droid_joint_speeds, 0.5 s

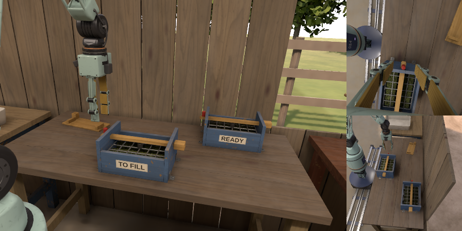R joints 5 12 129 0 39 -95, 542 -42 221, 1 0 -100, 100 1 1, 74. Torso joints 57. Base. Camera -302 -507 580, 92 17 -37, 19 -98 4

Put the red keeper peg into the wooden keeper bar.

[-0.06, -0.10, -0.09, 0.00, 0.20, 0.06, 0.55, 0.000, 0.000, 0.000, 0.000]
